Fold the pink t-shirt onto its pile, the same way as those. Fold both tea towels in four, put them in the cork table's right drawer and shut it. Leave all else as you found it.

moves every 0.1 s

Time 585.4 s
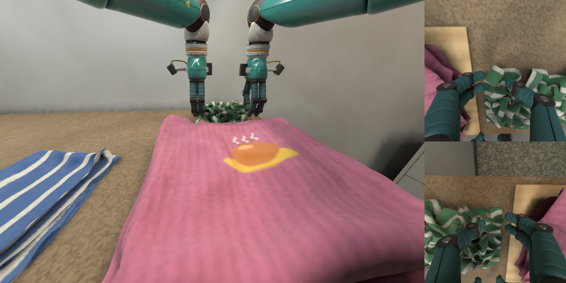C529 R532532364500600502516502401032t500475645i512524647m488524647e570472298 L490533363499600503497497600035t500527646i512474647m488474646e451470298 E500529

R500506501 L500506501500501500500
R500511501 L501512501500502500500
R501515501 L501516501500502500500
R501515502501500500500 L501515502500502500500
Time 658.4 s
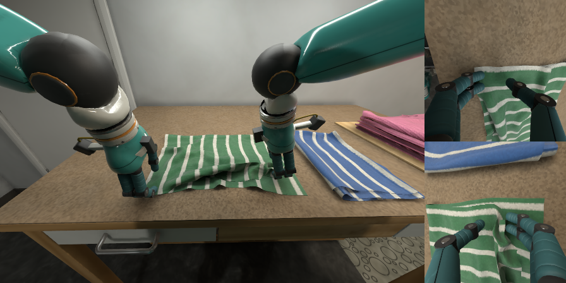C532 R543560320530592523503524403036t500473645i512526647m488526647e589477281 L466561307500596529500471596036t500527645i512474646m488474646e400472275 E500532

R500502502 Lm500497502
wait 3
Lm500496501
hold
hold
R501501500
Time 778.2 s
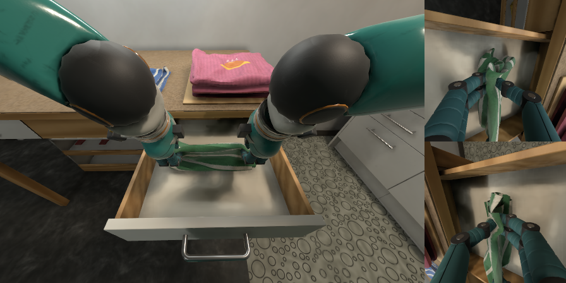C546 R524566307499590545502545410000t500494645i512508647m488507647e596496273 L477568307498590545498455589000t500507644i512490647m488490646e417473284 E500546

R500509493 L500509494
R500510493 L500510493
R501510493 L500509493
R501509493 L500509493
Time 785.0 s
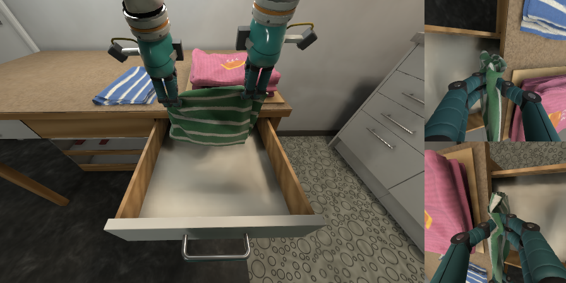C546 R523540330500595532503532405000t500494645i512508647m488507647e591477282 L477546331499595532497468595000t500507644i512490647m488490646e418454285 E500546

R500511494502500500500 L500516497
R500512491503500500500 L500514496502500500500
R500511489 L501512495503500500500
R500510488502500500500 L501511494503500500500
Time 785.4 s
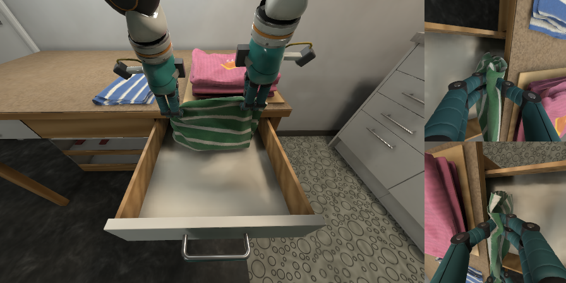C546 R523545326500594535503535406000t500494645i512508647m488507647e592480281 L477552329499593536497464593000t500507644i512490647m488490646e418458285 E500546

R500510488502500500500 L501509494502500500500
R500510488502500500500 L500508492502500500500
R501511488502500500500 L500507490502500500500
R501511488502500500500 L499506490502500500500
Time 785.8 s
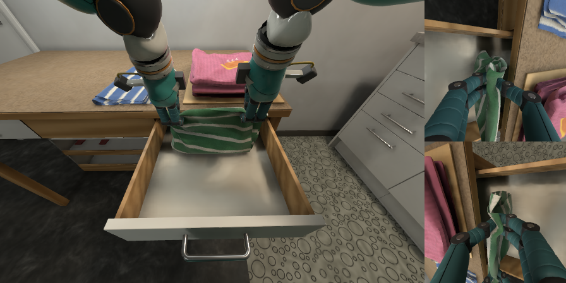C546 R523550321500592538503538408000t500494645i512508647m488507647e594483279 L477555325499592539497461592000t500507644i512490647m488490646e418461285 E500546

R500511488502500500500 L500505489502500500500
R500511488502500500500 L500506488
R500511488 L500506488501500500500e501502500
R501511489501500500500 L500506488502500500500
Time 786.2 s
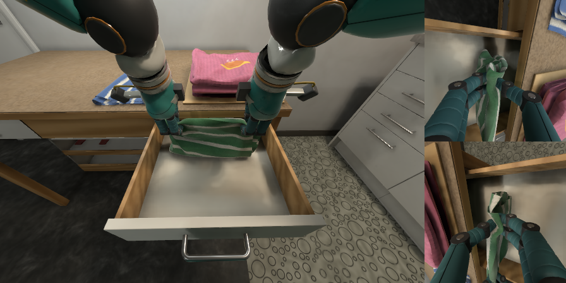C546 R523555316500591540503540409000t500494645i512508647m488507647e595487277 L477558320499591541498459591000t500507644i512490647m488490646e417462285 E500546

R501512489501500500500 L500506488
R500512489501500501500 L500508487
R500511489501500501500 L500507488501500500500
R501511489501500500500 L500508488
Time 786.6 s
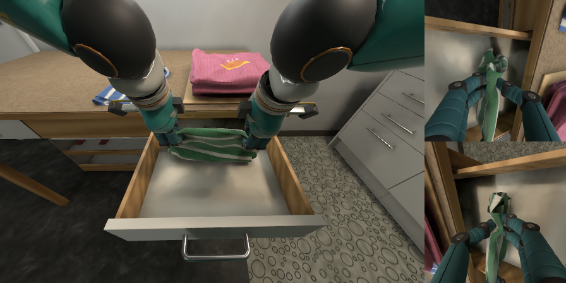C546 R524560311499591542502542409000t500494645i512508647m488507647e596491275 L477561314499591542498458591000t500507644i512490647m488490646e417465285 E500546

R501511490 L500508487501500500500
R500512489501500500500 L500508487501500500500
R500512489 L500509488
R500512490 L500510488e503506501
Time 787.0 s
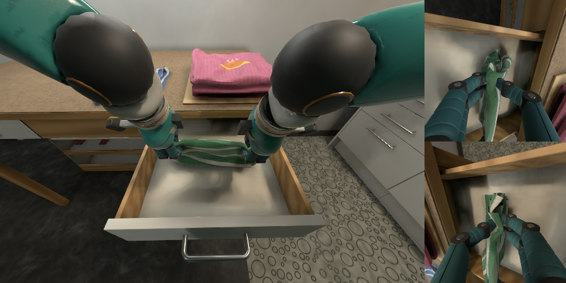C546 R524565307499590543502543410000t500494645i512508647m488507647e596494274 L477564309499590543497457590000t500507644i512490647m488490646e416469284 E500546

R500512490499500500500 L501509489499500500500
R500512490 L501510489
R500511490499500500500 L500511488499500500500
R500512490 L500511488
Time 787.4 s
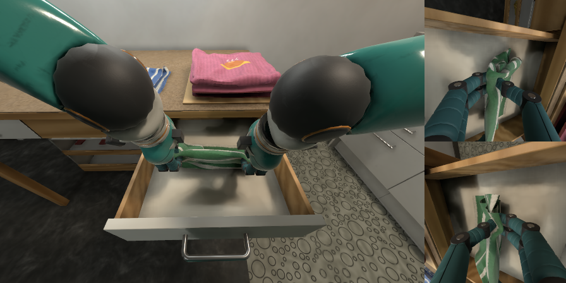C546 R524570302499591542502542409000t500494645i512508647m488507647e596498272 L477569304499591542498458591000t500507644i512490647m488490646e417472284 E500546

R501511491499500500500 L500511489499500500500
R501511491498500500500 L500512489498500500500
R501511491498500500500 L500512489498500500500
R500510492497500499500 L500511490497500500500
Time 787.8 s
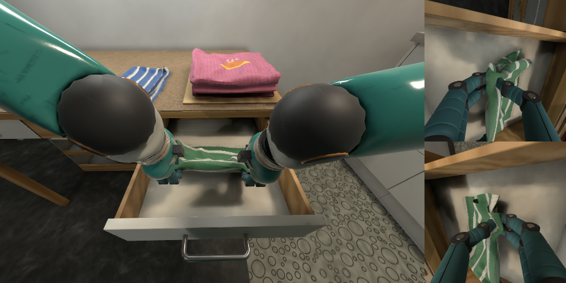C546 R524575298499592539502539408000t500494645i512508647m488507647e596501271 L478574299499592539498461592000t500507644i512490647m488490646e418477284 E500546

R500509492496500499500 L500512490496500500500
R500509492497500500500 L500512491496500500500
R501510492497500500500 L500512490497500500500e503506500
R501510492496500500500 L500512490497500500500e504505500
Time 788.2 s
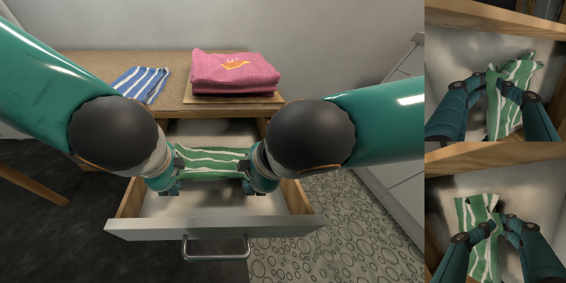C546 R524580294500594534502534406000t500494645i512508647m488507647e596503270 L478580294499594534498466594000t500507644i512490647m488490646e419480283 E500546

R500510492495500500500 L501512491496500500500
R500510492495500500500 L501512491495500500500
R500510492496500500500 L500511491495500499500
R500506495 L500506494
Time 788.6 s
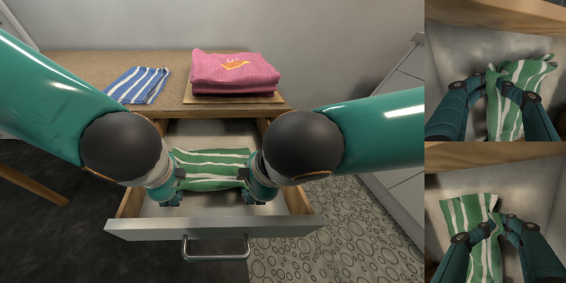C546 R524584291500596528502528404000t500494645i512508647m488507647e595504269 L478585290500596528497472596000t500507644i512490647m488490646e419483283 E500546

R500502498499500500500
L500500500
hold
hold
R500499500499500500500t500521487m500481490 L500500500499500501500
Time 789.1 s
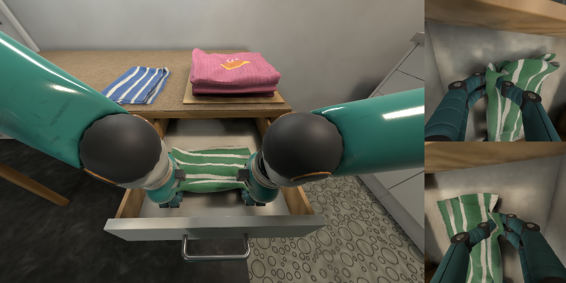C546 R524584290500596527502527404000t500494645i512508647m488507647e595505269 L478585290500596528497472596000t500507644i512490647m488490646e419483283 E500546

R500499500498500500500t500512493i500491495m500490494 L500499500497500501500t500489493i500510494m500509495
R501499500497500500500t500493499i500507499m500507499 L500499500497500500500t500507499i500495499m500495499
R501500500497500500500t500479501i500518500m500519500 L500499500497500500500t500520501i500485500m500485500
R500500500497500500500t500477501i500520500m500521500 L500500500497500500500t500522502i500482501m500483501
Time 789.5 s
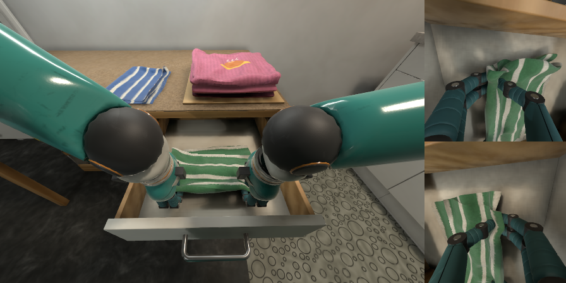C546 R524584290500597524502524403007t500488644i512513646m488512646e595504269 L478585290499597524498476597010t500513644i512486646m488485645e419482283 E500546

R499499500497500500500 L500499500497500500500i500486501
R499499499497500500500t500493500i500507500m500507500 L500499500497500500500t500507500i500494500m500494500
R500499500497500500500 L500499500497500500500t500501500m500498500
R501499500497500500500 L500500500497500500500
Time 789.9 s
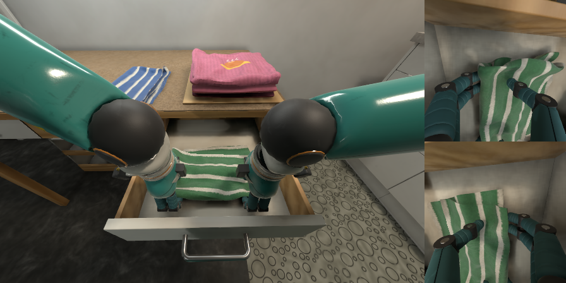C546 R524584290500598519502519402039t500471645i512527646m488527647e595503270 L478584290499598519498481598038t500529645i512473646m488473646e419481283 E500546

R501500500497500500500 L500500500497500500500
R500500499497500500500 L500499500497500500500
R500499499497500500500 L500499500497500500500
R500499499497500500500 L500500500497500500500
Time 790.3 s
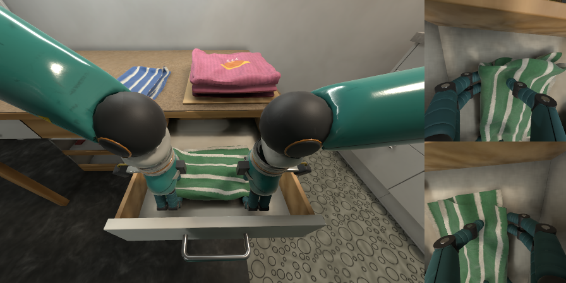C546 R524583290500599515502515401039t500471646i512527646m488527647e595502270 L478584289499599515498485599038t500528645i512473646m488473646e419480284 E500546

R500500500497500500500 L500500500497500500500
hold
hold
hold
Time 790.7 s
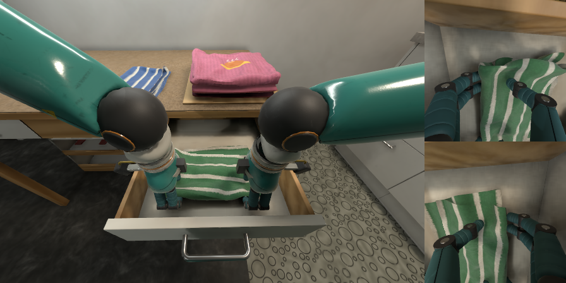C546 R524583289500599512502512401039t500471646i512527646m488527647e594502271 L478584289499599512498488599038t500528645i512473646m488473646e420480284 E500546

R500498498493500500500 L499498497493500500500
R500496497488500499500 L499496495487500499500e501490502
R500491499491499500500 L500490498491500499500
R500487499 L500486500
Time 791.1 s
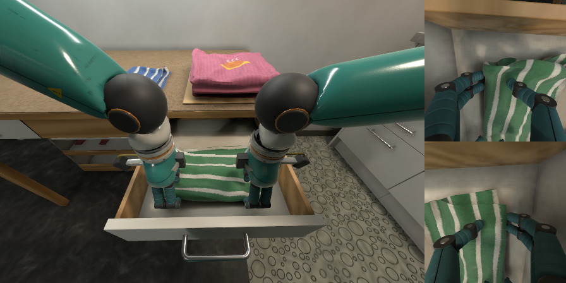C546 R524581288500600500503500400039t500471646i512527646m488527647e593500272 L478582288500600500498500600038t500528645i512473646m488473646e420476284 E500546

R500484500 L500483500
R500483501 L500483501
R500488503 L500488503
R500495503499500499500 L501494503499500500500
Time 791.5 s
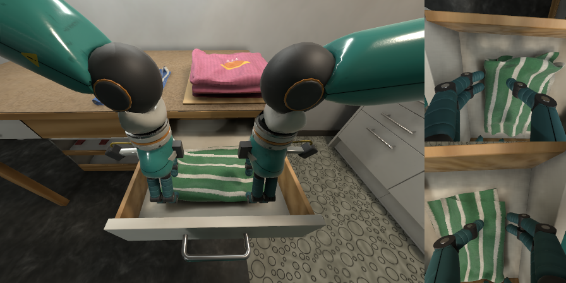C546 R524575289500600500503500400039t500471646i512527646m488527647e595497273 L478575289500600500498500600038t500528645i512473646m488473646e418472285 E500546

R501498506498501500500 L503497506498500500500
R501499509497500500500 L505499509497500500500
R502500512497500500500 L507500512497500500500
R502500514498500500500 L509500514497500500500
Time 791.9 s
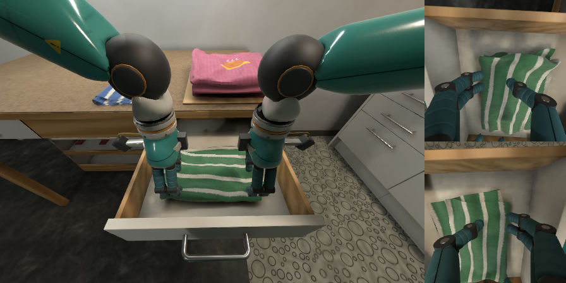C546 R525574293500600496503496400039t500471646i512527646m488527647e594496274 L480575292500600496498504600038t500528645i512473646m488473646e420472285 E500546

R502500515498500500500 L510500516
R503500516497500500500 L511500517498500500500
R503500516 L511500517497500500500
R503500516498500500500 L510501517
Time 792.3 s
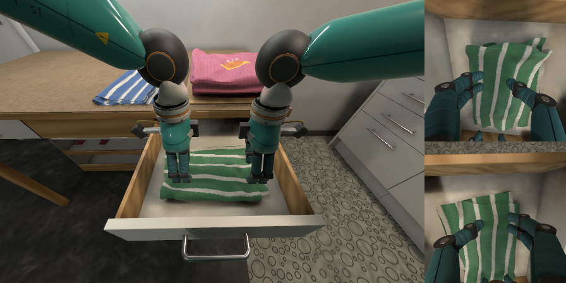C546 R526574299500600493503493400039t500471646i512527646m488527647e592495276 L484575299500600492498508600038t500528645i512473646m488473646e425474286 E500546

R503500515497500500500 L508501516498500500500
R502500513 L508500514498500499500
R502501510498500500500 L506501511498500500500
R502502508498500500500 L504502508498500500500
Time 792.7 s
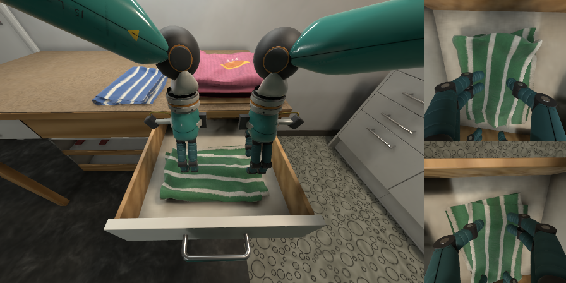C546 R527574305500599489503489401039t500471646i512527646m488527647e589494277 L488575306500599489498511599038t500528645i512473646m488473646e430477287 E500546

R502506506 L502506507
R501511505 L501511505
R501516504500500499500 L501516503
R501517503 L501517503
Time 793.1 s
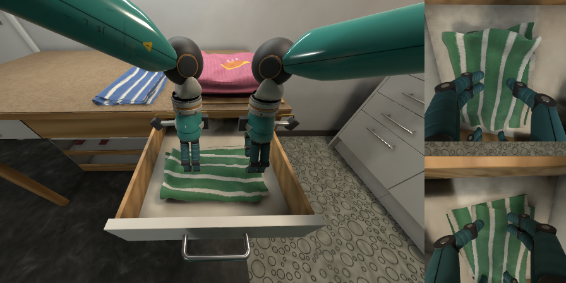C546 R527579308500599488503488401039t500471646i512527646m488527647e587496277 L488580308501599488498512599038t500528645i512473646m488473646e433481286 E500546

R501511501 L500511502
hold
hold
hold
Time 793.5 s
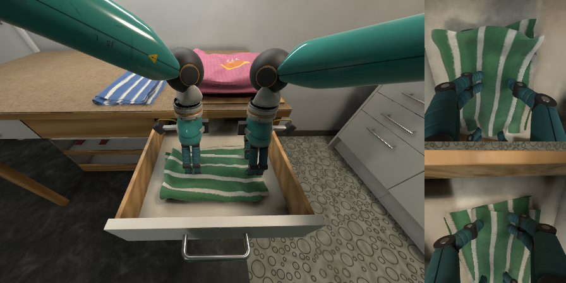C546 R528582308501599488503488401039t500471646i512527646m488527647e586498277 L488582308501599488498512599038t500528645i512473646m488473646e434483286 E500546

R500501500
R500502500 L500502500
R500503500 L500504500
R500504500 L500504500
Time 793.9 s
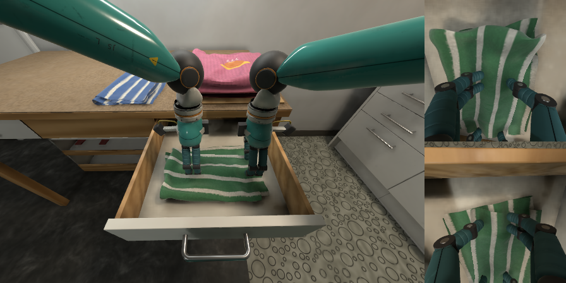C546 R528582308501599488503488401039t500471646i512527646m488527647e586498277 L488583308501599488498512599038t500528645i512473646m488473646e434483286 E500546

R500504500 L500504500
R500504500 L500504500
R500503500 L500504499
R500502500
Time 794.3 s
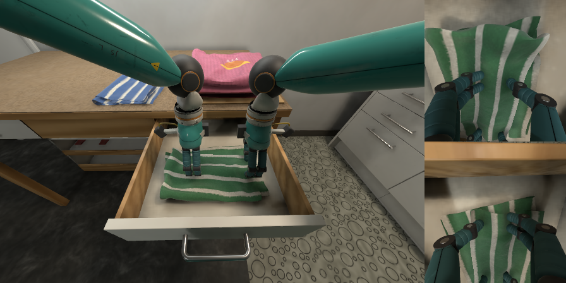C546 R528584308501599488503488401039t500471646i512527646m488527647e585499276 L488585308501599488498512599038t500528645i512473646m488473646e434485285 E500546

L500501500
hold
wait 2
R500501500 L501501500
hold
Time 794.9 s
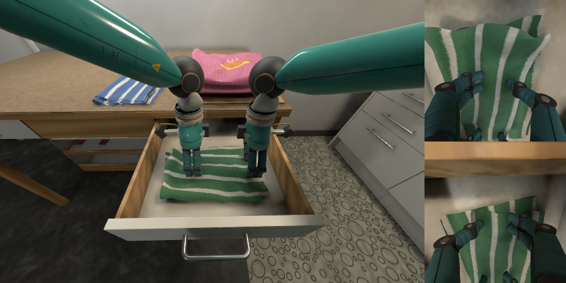C546 R528585308501599488503488401039t500471646i512527646m488527647e585499276 L489585308501599488498512599038t500528645i512473646m488473646e435485285 E500546

R500502499 L500502500
hold
R500501500
Rt500501500 L500501500
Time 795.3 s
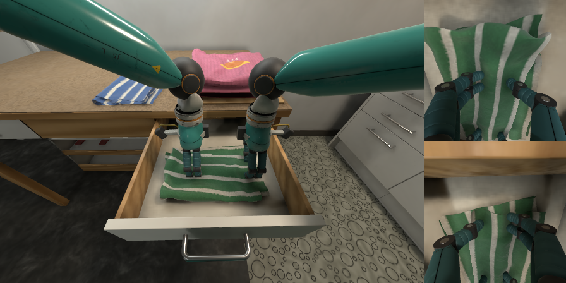C546 R528585308501599488503488401039t500471645i512527646m488527647e585500276 L489586308501599488498512599038t500528645i512473646m488473646e435485285 E500546

hold
hold
hold
R500501500
L500501500
R500501500
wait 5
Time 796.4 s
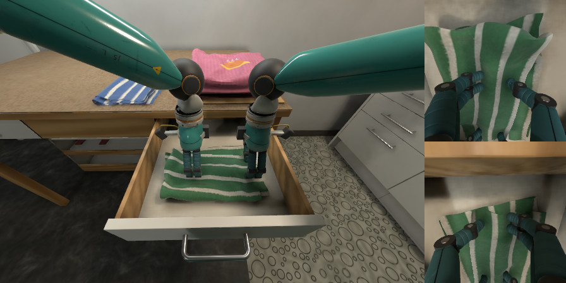C546 R528585308501599488503488401038t500472645i512527646m488527647e585500276 L489586308501599488498512599037t500528645i512473646m488473646e435486285 E500546

R500501501 L500500501
R500501504 L500501503t500501500
R500500506 L500501505
R500500507 L500500505
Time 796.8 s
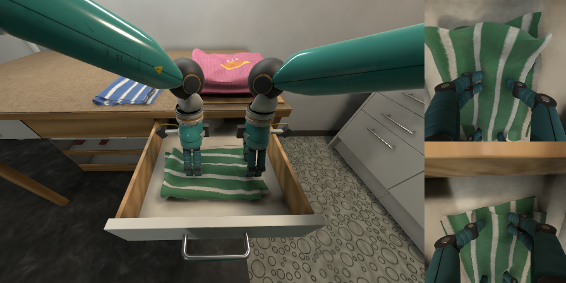C546 R528585310501599488503488401037t500473645i512527646m488527647e584500276 L489586310501599488497512599037t500527645i512473646m488473646e435486285 E500546

R500501508t500498500 L500500505t500502501
R500501508 L500501504
R501501507 L500501504
R501501506t500498501 L500501504
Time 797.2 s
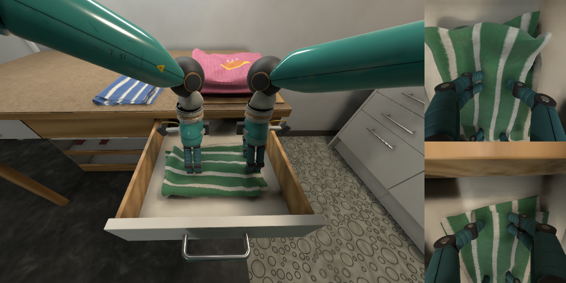C546 R528586313501599488503488401037t500473645i512527646m488527647e582500277 L489586311501599488498512599037t500528645i512473646m488473646e436486285 E500546

R500501507t500498501 L499501505
R500501507 L499501505
R500501505t500497501 L500502504t500502501
L500501502
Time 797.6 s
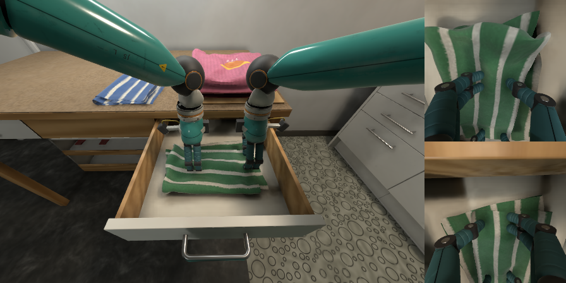C546 R528586315501599488503488401037t500473645i512527646m488527647e580500278 L489587313501599488498512599036t500527645i512473646m488473646e437487285 E500546

Rt500496501 Lt500503501
hold
R501501501
R501500501 Lt500504500
R501498501t500496501 L500499501
R500497501 L500498501
